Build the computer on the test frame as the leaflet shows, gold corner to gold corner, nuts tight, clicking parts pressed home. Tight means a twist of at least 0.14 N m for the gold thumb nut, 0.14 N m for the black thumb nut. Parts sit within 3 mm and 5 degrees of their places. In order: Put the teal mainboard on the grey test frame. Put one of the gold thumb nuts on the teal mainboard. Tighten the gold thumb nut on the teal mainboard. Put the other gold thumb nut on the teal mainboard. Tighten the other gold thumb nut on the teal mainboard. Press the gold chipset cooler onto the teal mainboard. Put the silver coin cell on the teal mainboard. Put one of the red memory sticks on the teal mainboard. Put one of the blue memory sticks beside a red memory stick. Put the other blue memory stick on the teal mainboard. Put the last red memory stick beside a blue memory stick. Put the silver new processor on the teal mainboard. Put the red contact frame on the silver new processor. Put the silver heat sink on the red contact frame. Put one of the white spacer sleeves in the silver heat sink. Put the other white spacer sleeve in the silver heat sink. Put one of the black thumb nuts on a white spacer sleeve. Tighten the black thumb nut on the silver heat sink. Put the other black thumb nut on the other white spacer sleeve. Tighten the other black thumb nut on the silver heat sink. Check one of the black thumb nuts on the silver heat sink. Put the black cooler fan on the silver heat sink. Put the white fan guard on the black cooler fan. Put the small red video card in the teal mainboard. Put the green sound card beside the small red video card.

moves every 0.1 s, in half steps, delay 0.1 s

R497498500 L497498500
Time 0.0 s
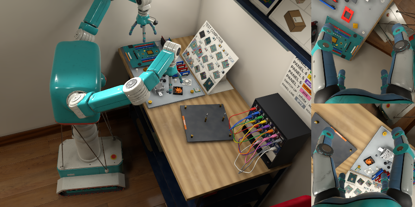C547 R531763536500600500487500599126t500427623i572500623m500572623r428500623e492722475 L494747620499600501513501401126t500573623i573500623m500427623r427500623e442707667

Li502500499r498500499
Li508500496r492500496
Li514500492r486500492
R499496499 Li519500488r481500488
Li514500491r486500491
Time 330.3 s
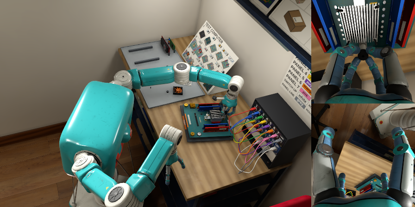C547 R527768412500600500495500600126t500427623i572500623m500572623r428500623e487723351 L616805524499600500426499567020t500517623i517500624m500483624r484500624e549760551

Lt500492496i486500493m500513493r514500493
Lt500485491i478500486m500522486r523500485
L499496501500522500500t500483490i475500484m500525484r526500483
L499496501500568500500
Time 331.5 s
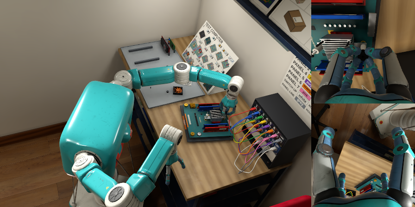C547 R527768412500600500495500600126t500427623i572500623m500572623r428500623e487723351 L616806524499600500571500570015t500514622i514500623m500486622r486500623e549760551

L499496501500614500500
L499494501499614499500
L499494501499614499500
L499496501499614499500
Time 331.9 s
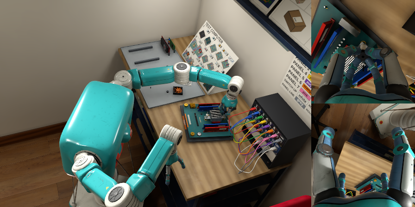C547 R527768412500600500495500600126t500427623i572500623m500572623r428500623e487723351 L616806524499600500600501491015t500514622i514500623m500486622r486500623e549760551

L499496501499616499500
L499494501500614500500
L499494501500614500500t500491496i486500493m500514493r514500493
L499496501499614499500t500499500i499500500m500501500r502500500
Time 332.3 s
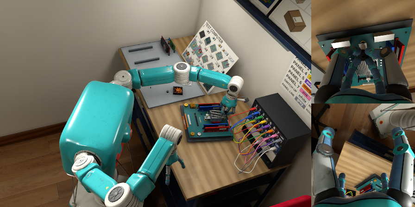C547 R527768412500600500495500600126t500427623i572500623m500572623r428500623e487723351 L616806524499600501557501418015t500514622i514500623m500486622r486500623e549760551

L499496501499592499500t500501500i501500500m500499500r499500500
L499496501500548500500t500502499i502500499m500498499r498500499
Lt500502499i502500499m500498499
hold
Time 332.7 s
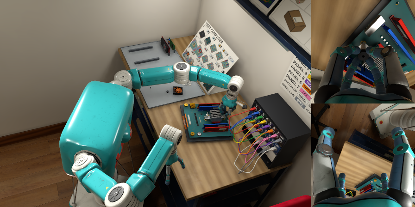C547 R527768412500600500495500600126t500427623i572500623m500572623r428500623e487723351 L616805524500600500507500400020t500517622i517500623m500483622r483500623e549760551

hold
L497496500500452500500
L499498499500404500500
L499498499500388500500i501500500r498500500
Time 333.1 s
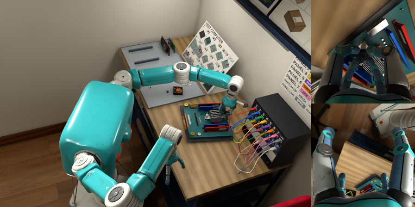C547 R527768412500600500495500600126t500427623i572500623m500572623r428500623e487723351 L616805524500600500532500405022t500518622i518500622m500482622r483500623e549760551

L497496500500386500500t500501501m500499501
L499496501500386500500
L497498497501386501500m500498501
L493500490501386501500m500495502
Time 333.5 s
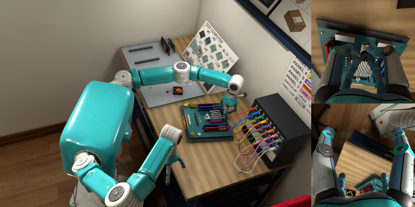C547 R527768413500600500495500600126t500427623i572500623m500572623r428500623e487723351 L616805525499600500593500463022t500519623i519500622m500483622r479500623e549760552

L497498500501384499500i501500501r501500500
L497498503500384500500m500499500
L499496501500384500500
L499496499500386500500t500501500
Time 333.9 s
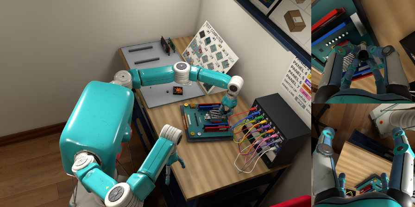C547 R527768412500600500495500600126t500427623i572500623m500572623r428500623e487723351 L616805524499600500588500548025t500519623i520500623m500481623r480500623e549760551

L499498499500386500500
L497498500501386501500
L493498487499386501500
L496500490501384499500i504500501
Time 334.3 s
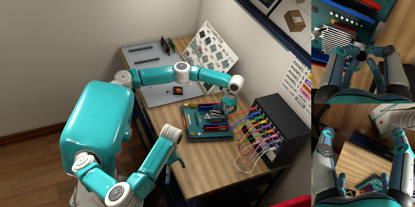C547 R526768412500600500495500600126t500427623i572500623m500572623r428500623e487723351 L616805524499600500521500598028t500520623i518500623m500478624r480500623e549759551

L500498503500384500500t500496500i496500500m500505500r504500500
L499498504500384500500t500495500i495500500m500505500
L499496499501392501500t500495500i495500500m500505500r505500500
L499496501500434500500t500495500i494500500m500506500r505500500
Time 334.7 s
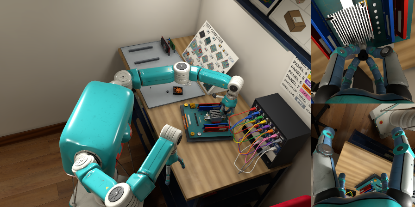C547 R526768412500600500495500600126t500427623i572500623m500572623r428500623e487723351 L616806524499600500438499579020t500516623i516500624m500483624r483500623e549760551

L499496501500478500500t500497498i494500497m500506497r505500498
L499496501500496500500t500490494i484500491m500516491r514500492
Lt500484490i476500484m500524484r523500485
L499496501t500483490i474500483m500525484r524500484
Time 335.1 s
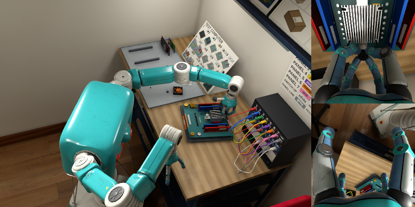C547 R527768412500600500495500600126t500427623i572500623m500572623r428500623e487723351 L616806524499600500424499565016t500515623i515500623m500485623r485500623e549760551

L499494501500508500500i475500484
L499494501500548500500r522500486
L499494501499592499500
L499494501499610499500
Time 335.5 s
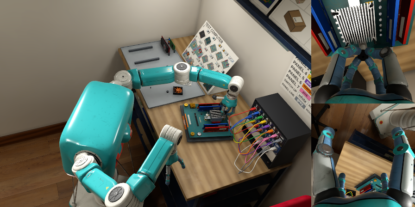C547 R527768412500600500495500600126t500427623i572500623m500572623r428500623e487723351 L616806524499600500443499582015t500514622i514500623m500486623r486500622e549760551

L499494501499614499500
L497494500500614500500
L497494500500614500500
L499494501499616499500t500490495i482500490m500517491r515500492
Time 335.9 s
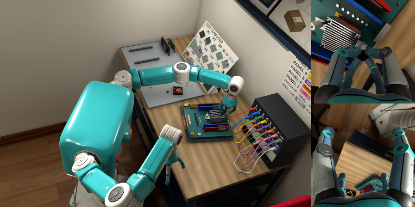C547 R527768412500600500495500600126t500427623i572500623m500572623r428500623e487723351 L616806524499600500526500597015t500514622i514500623m500486623r486500622e549760551

L497494500499616499500
L497494500499614499500t500489494i481500489m500518490r517500491
L499496501499614499500i482500490m500517490r516500491
L499496501499614499500
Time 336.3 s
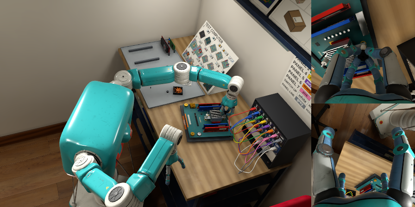C547 R527768412500600500495500600126t500427623i572500623m500572623r428500623e487723351 L616806524499600500591501542015t500514622i514500623m500485623r485500622e549760551

L497494500500614500500t500489494
L497494500500614500500
L497496500499614499500
L497496500499614499500
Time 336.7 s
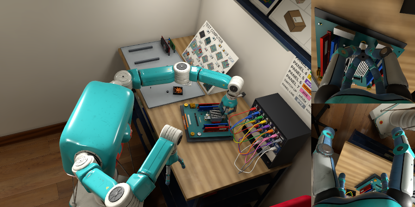C547 R527768412500600500495500600126t500427623i572500623m500572623r428500623e487723351 L616806524499600501591501458015t500514622i514500623m500486623r485500622e549760551

L497494500499616499500t500492496i486500493m500513494r512500494
L499494501500616500500t500497499i495500498m500505498r504500498
L499496501500606500500t500501500i501500500m500499500r499500500
L497496500500566500500t500502500i502500500m500498500r498500500
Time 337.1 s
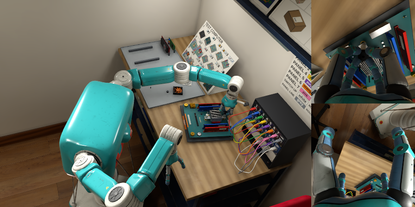C547 R527768412500600500495500600126t500427623i572500623m500572623r428500623e487723351 L616806524500600500526500404017t500515623i515500623m500485623r484500623e549760551

Lt500503500i503500500m500497500r497500500
hold
L499496501500500500500t500501500r499500500
Li502500500m500498500r499500500
Lt500501500
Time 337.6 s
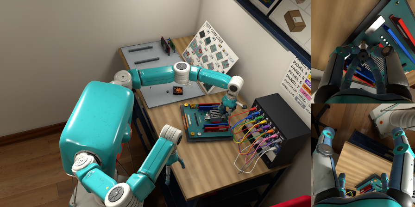C547 R527768412500600500495500600126t500427623i572500623m500572623r428500623e487723351 L616805524499600500507500400023t500518623i518500623m500482623r482500623e549760551

L499498499500492500500r499500500
L499498499500452500500
L497496500500408500500
L499496501500390500500
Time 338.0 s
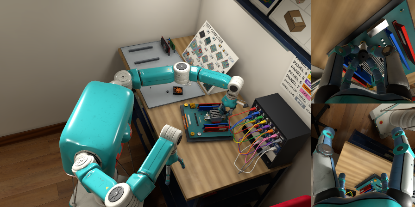C547 R527768412500600500495500600126t500427623i572500623m500572623r428500623e487723351 L616806524499600500532500405025t500519623i519500623m500481623r481500623e549760551

L499498501500386500500
L499498499501386499500
L497498497500386500500
L493498484499386501500m500497501
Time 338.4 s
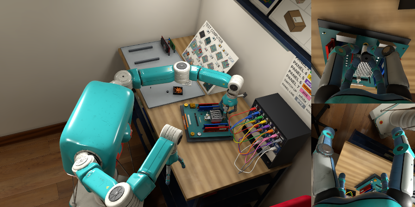C547 R527768413500600500495500600126t500427623i572500623m500572623r428500623e487723351 L616805526500600500593500463021t500519623i519500623m500485622r476500624e549760552

L496498496503384500500m500497501
L500498503501384499500r501500500
L499496501500384500500
L497494500500386500500
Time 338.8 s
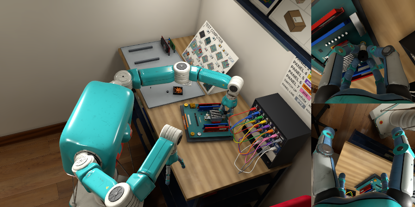C547 R527768412500600500495500600126t500427623i572500623m500572623r428500623e487723351 L616806524500600501588500548025t500519623i519500623m500480623r480500623e549760551

L497496500500386500500
L497498500500384500500
L493498487499386501500i503500500
L494500480501386501500i507500502m500508498
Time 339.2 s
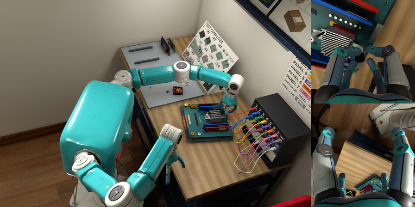C547 R527768413500600500495500600126t500427623i572500623m500572623r428500623e487723351 L616805525499600500521500598030t500519623i516500622m500476624r480500623e549759552

L501498501503384500500t500496500i497500501m500506499r504500500
L499498504500384500500t500495500i496500500m500506499r505500500
L497496500500392500500t500495500i495500500m500505500r505500500
L499496499500434500500i494500500m500502500r505500500
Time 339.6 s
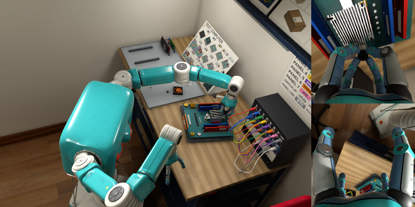C547 R526768412500600500495500600126t500427623i572500623m500572623r428500623e487723351 L616806524499600500439499579020t500516623i517500623m500483623r483500623e549759551

L499496501500476500500t500496498i494500497m500505497r506500497
Lt500489494i485500491m500515492r515500491
Lt500483490i477500484m500523486r523500485
Lt500483490i475500484m500524486r524500485
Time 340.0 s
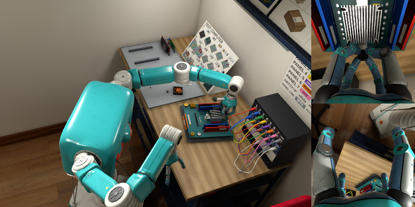C547 R527768412500600500495500600126t500427623i572500623m500572623r428500623e487723351 L616806524498600500424499565016t500514623i515500623m500485622r486500623e549759551

L499494501501506499500i476500485m500523486
L499494501500544497500
L497494500499588499500m500522486
L497494500500610500500
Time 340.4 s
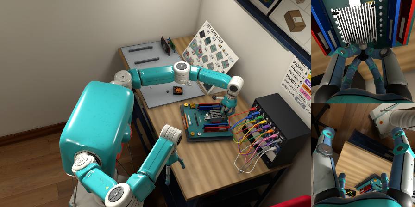C547 R527768412500600500495500600126t500427623i572500623m500572623r428500623e487723351 L616806524499600500442500581015t500514623i514500622m500486622r486500622e549759551

L499494499500614500500
L497494500500614500500
L497494500499616499500
L499494501499616499500
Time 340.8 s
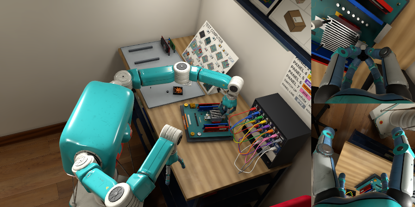C547 R527768412500600500495500600126t500427623i572500623m500572623r428500623e487723351 L616806524499600501524500597015t500514623i514500622m500486622r486500622e549760551

L497494500500614500500
L497494500500614500500
L499494501500614500500
L499494501499614499500
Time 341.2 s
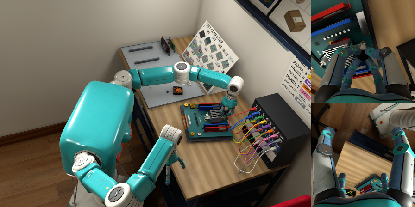C547 R527768412500600500495500600126t500427623i572500623m500572623r428500623e487723351 L616806524499600501590500544015t500514622i514500622m500486622r486500622e549760551

L497494500499614499500
L499494501500614500500
L499494501500614500500
L499494501499614499500
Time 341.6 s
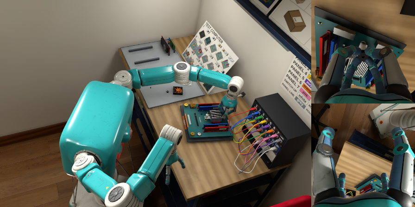C547 R527768412500600500495500600126t500427623i572500623m500572623r428500623e487723351 L616806524499600501591501460015t500514622i514500622m500486622r486500622e549760551

L499494501499616499500t500487492i481500489m500518489r519500489
L499494501500616500500t500495498i492500497m500507497r508500497
L499494501500608500500t500501500i501500500m500499500r499500500
L499494501500570500500t500502500i502500500m500498500r498500500
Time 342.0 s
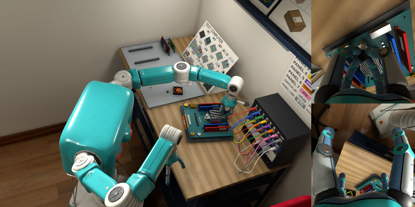C547 R527768412500600500495500600126t500427623i572500623m500572623r428500623e487723351 L616806524500600500528500404016t500515623i515500623m500485622r485500623e549760551

L499496501500526500500t500503499i503500499m500497499r498500499
Lr499500499
Lr499500499
L497498500500494500500m500500501
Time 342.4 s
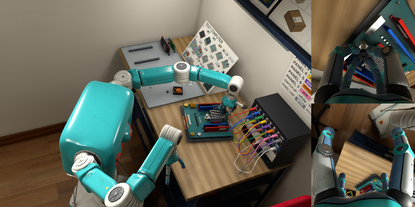C547 R527768412500600500495500600126t500427623i572500623m500572623r428500623e487723351 L616806524500600500507500400022t500518622i517500622m500482622r482500623e549760551

L497498500500456500500
L497498500500412500500t500501501i501500501m500500501
L499498501500392500500m500499500r499500501
L499496501500388500500t500501501i501500501m500499500
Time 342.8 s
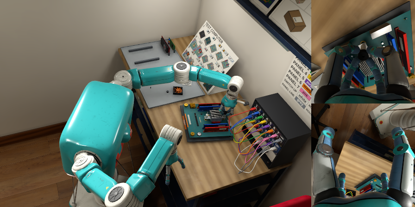C547 R527768412500600500495500600126t500427623i572500623m500572623r428500623e487723351 L616806524500600500549500413023t500519623i519500623m500482623r482500622e549760551

L499496499500386500500i501500500
L497496497500384500500r499500500
L491498486499384501500m500496502
L497496500503384500500m500497501
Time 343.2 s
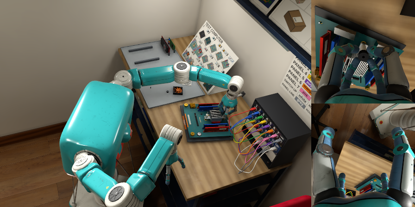C547 R526768412500600500495500600126t500427623i572500623m500572623r428500623e488723351 L616806524499600500598501482024t500519623i519500623m500482622r479500623e549760551

L500498503501386501500
L500496500500386500500
L499496499501384499500
L499496501501384499500
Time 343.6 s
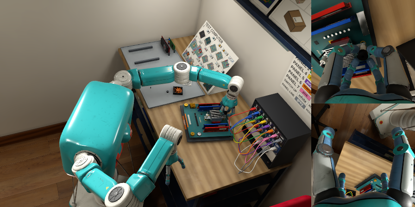C547 R527768412500600500495500600126t500427623i572500623m500572623r428500623e487723351 L616806524499600500577500564026t500519623i520500623m500480623r480500623e549759551

L497496500500386500500
L493498490499386501500m500502500e504510496
L493502482500386500500i505500502m500507498
L500500500500384500500t500496500i499500501m500505499r503500500
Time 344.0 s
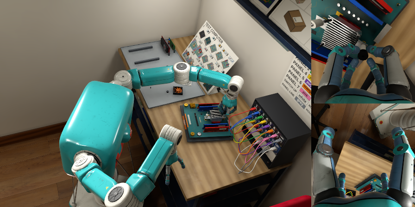C547 R526768412500600500495500600126t500427623i572500623m500572623r428500623e488723351 L616805524499600500501500600027t500519623i519500623m500478624r480500623e549760551

L499498504500384500500t500495500i496500500m500506499r505500500
L497496500501390501500t500495500i495500500m500505500
L497496500501428501500t500496500i495500500m500505500r505500500
L499496501500474500500t500500499i500500499m500499500r505500500
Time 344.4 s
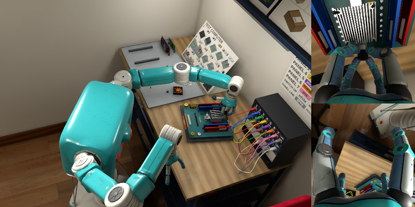C547 R526768412500600500495500600126t500427623i572500623m500572623r428500623e487723351 L616806524499600500428499569019t500516624i517500624m500483624r484500623e549760551

Lt500495497i494500497m500506497r505500497
Lt500488494i484500492m500516492r514500492
L499496499500506500500t500485492i480500489m500520489r517500489
L499496499500544500500t500487493m500518490r516500491
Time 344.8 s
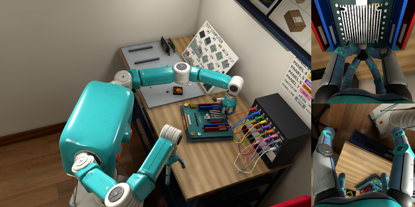C547 R527768412500600500495500600126t500427623i572500623m500572623r428500623e487723351 L616806524499600500425499566016t500514623i516500623m500485623r486500622e549760551

L499496499499588499500t500487493
L497494500499610499500i482500490
L497494500499614499500
L497494500500614500500
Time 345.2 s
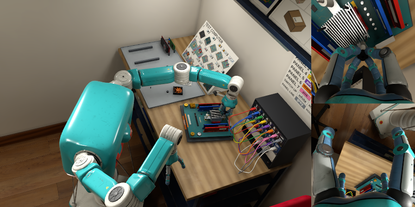C547 R527768412500600500495500600126t500427623i572500623m500572623r428500623e487723351 L616806524499600500481500598015t500514623i515500623m500485623r486500622e549760551

L497494500500614500500
L497496500500614500500t500486493i481500489m500519489r517500490
L497494500499616499500t500485492i479500488m500521488r520500489
L497494500499616499500t500483490i476500485m501523485r522500486
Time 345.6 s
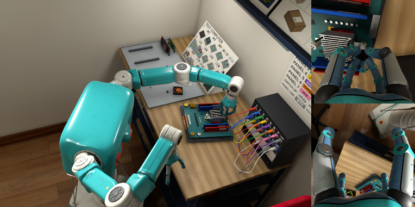C547 R527768412500600500495500600126t500427623i572500623m500572623r428500623e487723351 L616806524499600501563500578015t500514623i515500623m500485623r486500622e549760551

L497496500500614500500t500482490m501524485r523500486
L497494500500614500500i476500485
L497494503499614499500m501524485r523500485
L497494503499614499500
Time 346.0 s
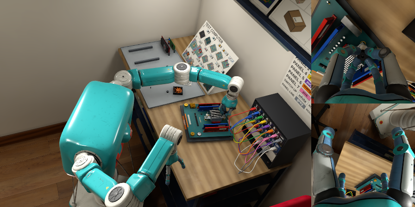C547 R527768412500600500495500600126t500427623i572500623m500572623r428500623e487723351 L616806524499600501600501502015t500514623i515500623m500485622r486500622e549760551

L497494503500614500500
L497494503500614500500
L497494503499614499500t500486492i480500489m501520489r519500489
L497496503499614499500t500494497i492500496m500508496r507500496
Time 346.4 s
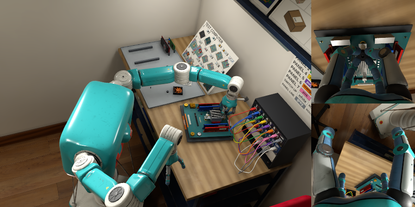C547 R527768412500600500495500600126t500427623i572500623m500572623r428500623e487723351 L616806524499600500566500425015t500514623i515500623m500485622r486500622e549760551

L499496501500610500500t500501500i501500500m500499500r499500500
L500496503500570500500t500502500i502500500m500498500r498500500
L499496501500526500500t500503500i503500500m500497500r497500500
L499496501
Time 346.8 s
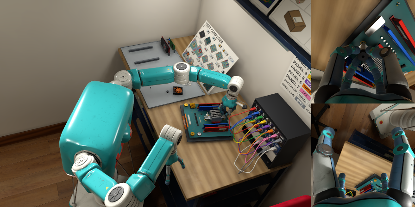C547 R526768412500600500495500600126t500427623i572500623m500572623r428500623e487723351 L616806524499600500508500400020t500517624i517500623m500483623r483500623e549760551

Lm500498500
L497498500500494500500m500499500
L497498500500458500500t500501500
L499496501500416500500t500502500r499500500
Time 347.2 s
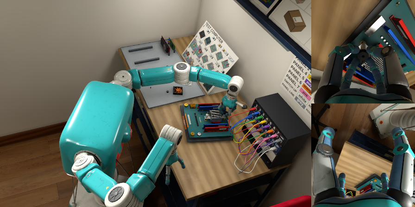C547 R527768412500600500495500600126t500427623i572500623m500572623r428500623e487723351 L616806524499600500513500401023t500518623i519500623m500481623r482500623e549760551

L500496500501396499500i501500500
L499496499501392499500m500499500r499500500
L497496500500392500500r499500500
L497498497500392500500
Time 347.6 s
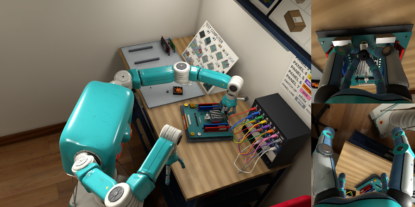C547 R527768412500600500495500600126t500427623i572500623m500572623r428500623e487723351 L616805525500600501579500439023t500520623i519500623m500483622r480500623e549760552

L496502496501392501500
L497498500500392500500
L499496501500390500500
L500496500500390500500
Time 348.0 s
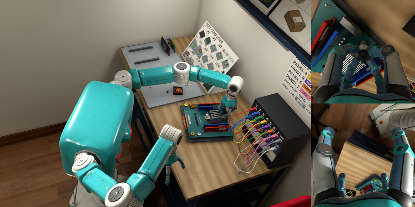C547 R527768412500600500495500600126t500427623i572500623m500572623r428500623e488723351 L616806524499600500599501516026t500520623i520500623m500481623r480500623e549760551

L499496499500392500500
L497498500501392501500
L497498500500392500500
L497500492500390500500
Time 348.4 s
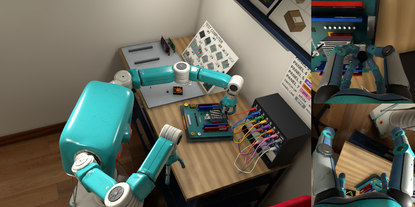C547 R527768413500600500495500600126t500427623i572500623m500572623r428500623e487723351 L616805525499600500555500584028t500520623i517500622m500478624r480500623e549760551

L496502496501390501500i504500502
L499496501500390500500t500496500i498500501m500503500r503500500
L499496501500390500500t500494500i496500500m500505500r504500500
L497496500500396500500i494500500r504500500
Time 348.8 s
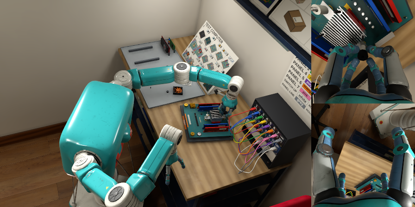C547 R527768412500600500495500600126t500427623i572500623m500572623r428500623e487723351 L616806524499600500475500597023t500518623i518500624m500481623r481500623e549760551

L499496501500434500500t500494500i494500500m500505500r505500500
L500498500500476500500t500499499i499500499m500503500r505500500
L499498499t500493496i490500495m500509496r508500496
Lt500487492i481500488m500518489r517500490
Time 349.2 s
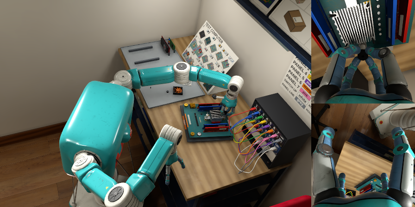C547 R526768412500600500495500600126t500427623i572500623m500572623r428500623e487723351 L616806524499600500439500579018t500515624i516500624m500484624r485500624e549760551

L499498501500500500500t500483490i477500486m500522486r521500486
L499496501500504500500t500485492i479500488m500520489r519500489
L499496499500542500500t500482490i475500484m500524485r523500485
L499494499500586500500t500482489i474500483m500525484
